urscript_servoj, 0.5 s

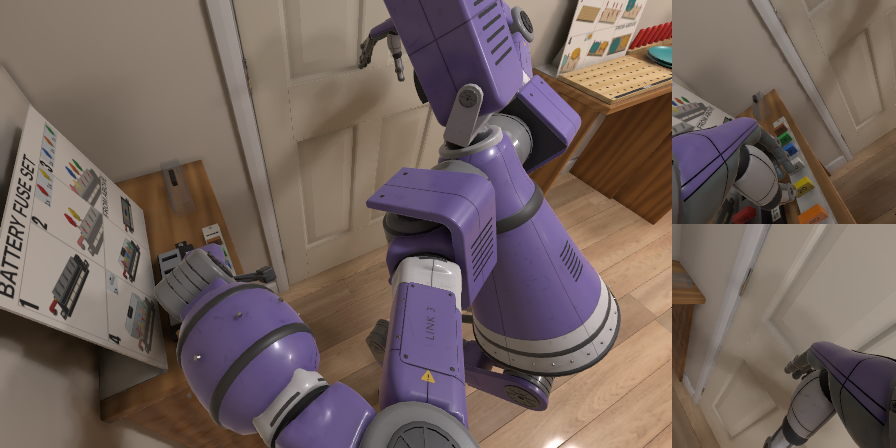R joints 152 65 -73 126 -89 99 -119, 435 -213 222, 0 0 -100, 100 0 0, 96, tips 15 -12 123, 21 106 124, 4 106 125, -13 107 122. L joints 103 124 -69 129 117 -46 -25, 343 402 63, 7 -2 -100, -91 40 -7, 12, tips 15 -33 124, 24 -61 125, 6 -61 125, -10 -41 64. Torso joints 288. Base. Camera -11 514 588, 42 -51 -75, -77 -63 0
servoj([2.6471, 1.1280, -1.2754, 2.2061, -1.5562, 1.7222, -2.0737]) # right
rq_move(0) # right
set_thumb([0.015, -0.012, 0.123]) # right
set_index([0.021, 0.106, 0.124]) # right
set_middle([0.004, 0.106, 0.125]) # right
set_ring([-0.013, 0.107, 0.122]) # right
servoj([1.8001, 2.1652, -1.2039, 2.2466, 2.0375, -0.7970, -0.4278]) # left
rq_move(222) # left
set_thumb([0.015, -0.033, 0.124]) # left
set_index([0.024, -0.061, 0.125]) # left
set_middle([0.006, -0.061, 0.125]) # left
set_ring([-0.010, -0.041, 0.064]) # left
set_torso([0.288])
set_base([0.000, 0.000, 0.0000])

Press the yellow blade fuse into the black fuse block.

servoj([1.7880, 2.1686, -1.2900, 2.2773, 2.0024, -0.7084, -0.4421]) # left
rq_move(220) # left
set_index([0.024, -0.060, 0.125]) # left
set_ring([-0.010, -0.040, 0.065]) # left
